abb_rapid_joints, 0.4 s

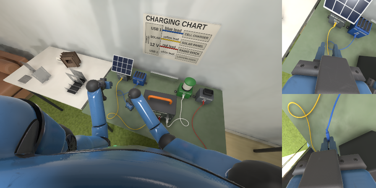R joints -44 19 88 7 -100 -18, 419 144 86, 1 17 -99, 89 -44 -7, 8. L joints 20 2 122 11 -84 -10, 540 337 195, 65 3 -76, 11 -99 5, 28. Torso joints 770. Base. Camera 99 12 829, 53 9 -84, 17 -99 0
T_ROB_R: MoveAbsJ [-43.6,18.7,88.1,6.9,-99.6,-18.2], vmax, fine, tool0;
T_ROB_R: g_MoveTo 8.0;
T_ROB_L: MoveAbsJ [19.8,1.9,121.6,10.9,-84.0,-9.5], vmax, fine, tool0;
T_ROB_L: g_MoveTo 28.5;
Set_torso [769.6];
Set_base [0.0,0.0,0.0];

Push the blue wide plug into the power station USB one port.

T_ROB_R: MoveAbsJ [-42.5,6.1,110.7,10.9,-95.3,-46.3], vmax, fine, tool0;
T_ROB_R: g_MoveTo 0.0;
T_ROB_L: MoveAbsJ [20.3,-3.5,130.4,24.9,-97.4,-17.8], vmax, fine, tool0;
